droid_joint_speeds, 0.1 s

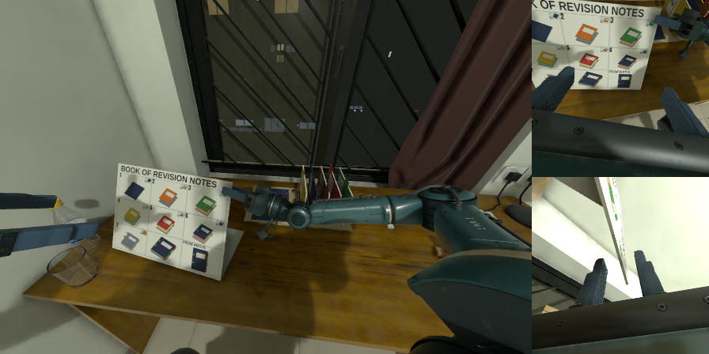R joints 63 56 -90 110 92 24 7, 530 -92 991, 67 73 13, -68 54 50, 36. L joints 51 60 -17 135 -92 81 13, 403 175 1113, 54 -56 -63, -75 -66 -5, 110. Torso joints 359. Base. Camera 112 -33 1307, 77 -32 -55, -38 -93 0

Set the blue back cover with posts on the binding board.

[-0.09, 0.51, -0.09, 0.32, -0.57, 0.15, 0.50, 0.70, 0.00, 0.00, 0.00, 0.00, 0.00, 0.00, 0.00, 0.00, 0.000, 0.000, 0.000, 0.00]
